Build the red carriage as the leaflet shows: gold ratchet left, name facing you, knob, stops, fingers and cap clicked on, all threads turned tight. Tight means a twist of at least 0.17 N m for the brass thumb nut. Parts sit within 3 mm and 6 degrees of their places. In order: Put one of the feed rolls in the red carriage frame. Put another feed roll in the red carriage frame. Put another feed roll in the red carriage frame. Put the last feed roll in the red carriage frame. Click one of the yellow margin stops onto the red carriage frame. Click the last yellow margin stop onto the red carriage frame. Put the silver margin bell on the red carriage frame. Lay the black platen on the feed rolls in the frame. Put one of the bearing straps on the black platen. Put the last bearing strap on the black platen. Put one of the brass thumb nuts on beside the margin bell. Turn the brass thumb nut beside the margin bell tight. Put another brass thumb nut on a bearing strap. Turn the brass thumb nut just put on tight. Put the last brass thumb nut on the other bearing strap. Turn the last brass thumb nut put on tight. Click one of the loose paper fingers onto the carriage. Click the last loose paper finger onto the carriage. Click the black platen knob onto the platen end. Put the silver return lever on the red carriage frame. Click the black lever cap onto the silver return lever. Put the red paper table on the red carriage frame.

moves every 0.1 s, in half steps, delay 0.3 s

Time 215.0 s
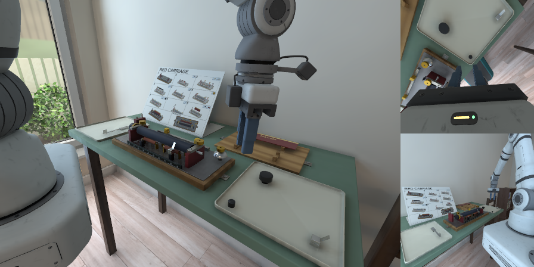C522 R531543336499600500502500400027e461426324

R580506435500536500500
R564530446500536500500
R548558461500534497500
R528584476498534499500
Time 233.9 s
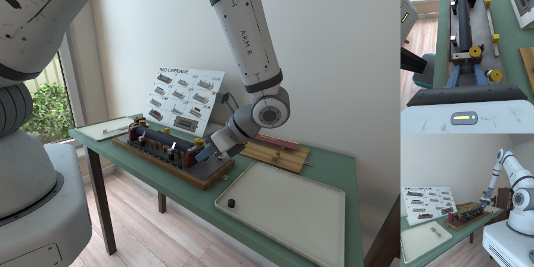C522 R506565369444573540559501581033e488445333

R502498497500500500512
hold
hold
hold
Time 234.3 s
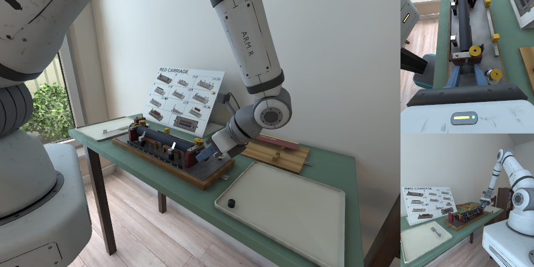C522 R506565369444572540559501581033e488445333

hold
hold
R500482500
R500460500
R497438500498492496500
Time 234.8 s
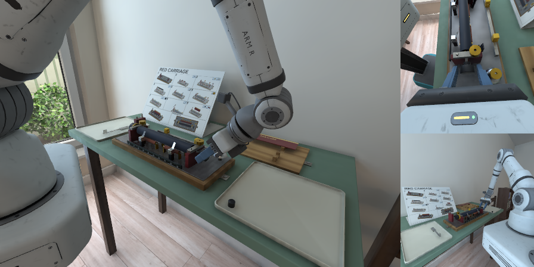C522 R507564369444572540559501581045e488445333

R492426504496482492497
R478416516494472488500
R460412530493468487496
R439428546491466485500
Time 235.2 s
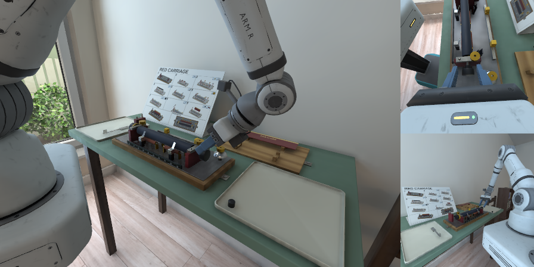C522 R506554369444574536554500584044e481439333

R425450558494466485500
R419476566494464485500
R416490569497466485497
R415498571497466485500
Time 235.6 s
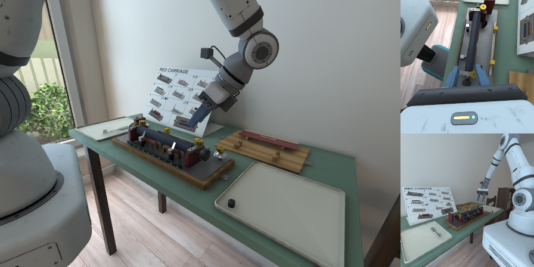C522 R496539378446582519534500594040e464429337

R414500573499466484500
R415500574499466484500
R415502574499466484496
R415502574501466483500
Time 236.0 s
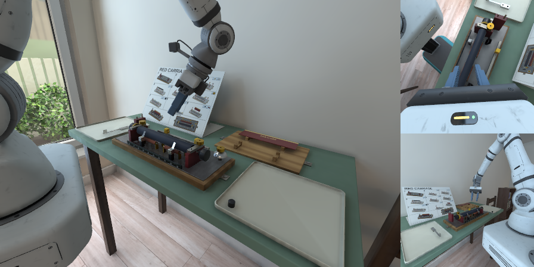C522 R479538392452588504510501599037e452426344

R415502574502466484500
R417504575505466484500
R419506576505466484500
R419508576507466485500
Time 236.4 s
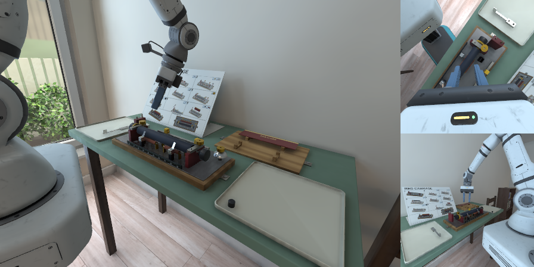C522 R462539407463593494486501599033e443425350

R417512575507466485500
R419520576507466485500
R419526576508466486500
R421534573510466487500
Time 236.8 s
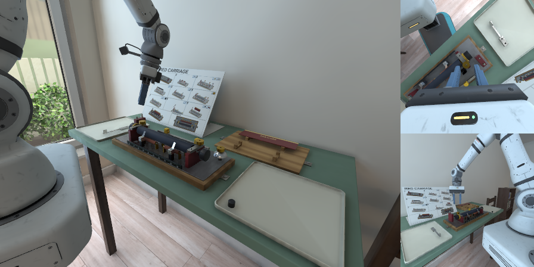C522 R446540422476597489462501593033e435427358

R425542571510466487500
R430556568510466487500
R437570562511466489500
R451584548513468490500
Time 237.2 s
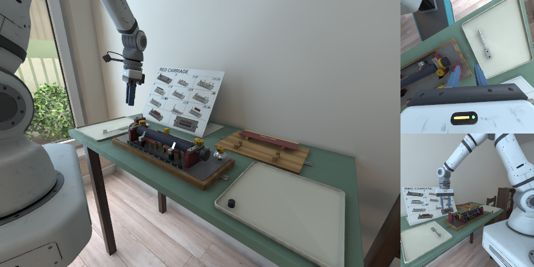C522 R430547437489599490441501581033e427432369

R465590536513470490500
R481578521510476493500
R493558510508482496500
R502530501505490496500
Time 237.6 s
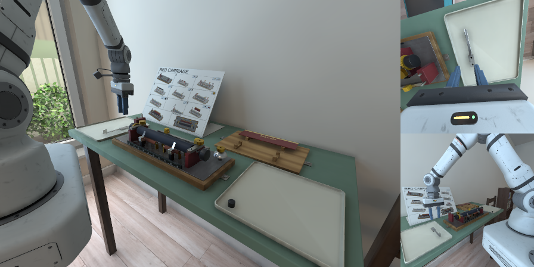C522 R419563447498600496425501566033e421440382

hold
hold
hold
hold
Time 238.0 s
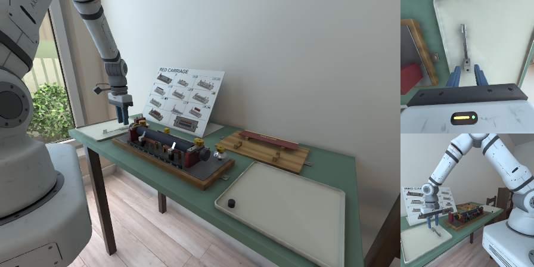C522 R418571449501600500419501559033e420443385

hold
R498512499
R498526499
R498532499
R500528497
R500516497
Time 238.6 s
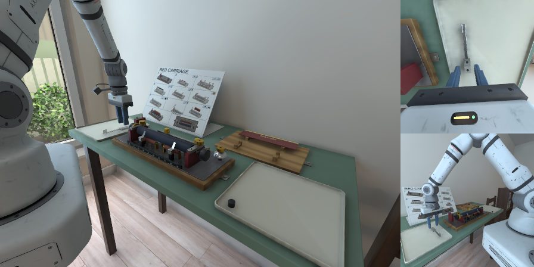C522 R418572448501600500419501559033e419444387

hold
hold
R500498500500500500467
hold
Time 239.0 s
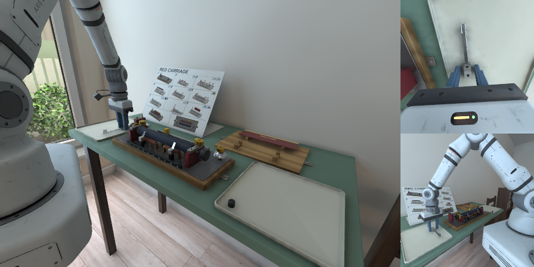C522 R418577448501600500419501559033e419446388

hold
hold
hold
hold
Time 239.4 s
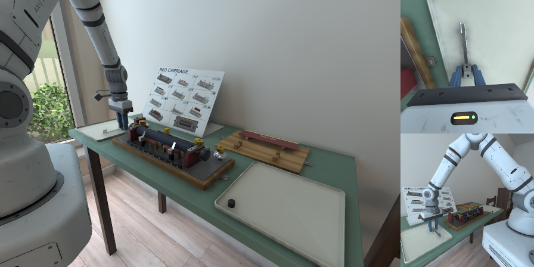C522 R418577448501600500419501559018e419446388

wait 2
R500482500
R500462500
R503436500
R506418495
R514404488
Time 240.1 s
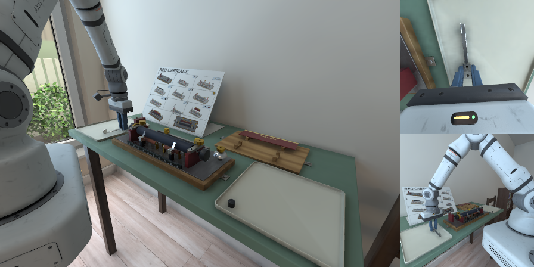C522 R418575448501600500419501559017e419444387

R523400480
R540412468
R557430455
R572458442
